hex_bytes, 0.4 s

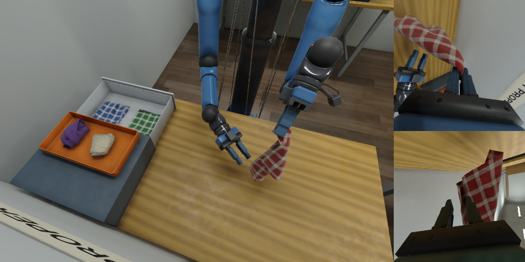R 154 701 314, 55 25 -80, 82 1 57, 32. L 215 467 291, -42 67 -61, -23 -73 -64, 10. Base. Camera 885, -3 84 54, 100 4 0

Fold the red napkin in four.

8647F18F19217FF85FA9F800800800800800800EAE800800800
